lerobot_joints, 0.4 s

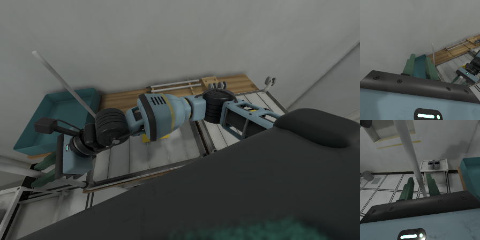R joints 90 4 -82 101 -109 30 -2, 352 257 210, -8 94 -32, 100 9 0, 32. L joints 61 88 22 115 -75 75 -15, 398 408 557, 87 -37 -34, -49 -75 -43, 26. Torso joints 442. Base. Head -23 54. Camera 161 -28 524, 54 -23 -81, -39 -92 0
{"right_j1.pos": 89.5, "right_j2.pos": 3.8, "right_j3.pos": -81.5, "right_j4.pos": 101.5, "right_j5.pos": -109.4, "right_j6.pos": 29.6, "right_j7.pos": -2.3, "right_grip.pos": 29, "left_j1.pos": 61.0, "left_j2.pos": 87.6, "left_j3.pos": 21.8, "left_j4.pos": 115.5, "left_j5.pos": -75.2, "left_j6.pos": 74.8, "left_j7.pos": -14.8, "left_grip.pos": 24, "t1.pos": 442.0, "forward.pos": 0.0, "left.pos": 0.0, "turn_left.pos": 0.0, "pan.pos": -23.0, "tilt.pos": 54.3}

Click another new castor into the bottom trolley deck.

{"right_j1.pos": 89.4, "right_j2.pos": 8.9, "right_j3.pos": -79.6, "right_j4.pos": 107.2, "right_j5.pos": -111.3, "right_j6.pos": 32.0, "right_j7.pos": 1.9, "right_grip.pos": 29, "left_j1.pos": 60.9, "left_j2.pos": 87.6, "left_j3.pos": 21.7, "left_j4.pos": 115.6, "left_j5.pos": -75.2, "left_j6.pos": 74.8, "left_j7.pos": -14.7, "left_grip.pos": 24, "t1.pos": 442.3, "forward.pos": 0.0, "left.pos": 0.0, "turn_left.pos": 0.0, "pan.pos": -23.0, "tilt.pos": 54.3}
